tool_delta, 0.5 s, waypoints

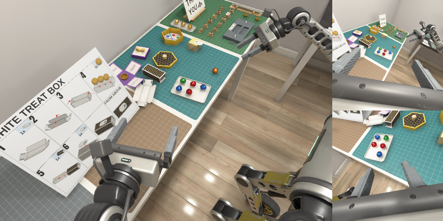R 302 553 667, -77 63 -7, -6 4 100, 61. L -47 396 223, 26 25 93, 96 -10 -24, 110. Base. Camera 721, -1 83 56, 100 2 0

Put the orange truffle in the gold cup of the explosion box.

R448547579481472514477 L500500500
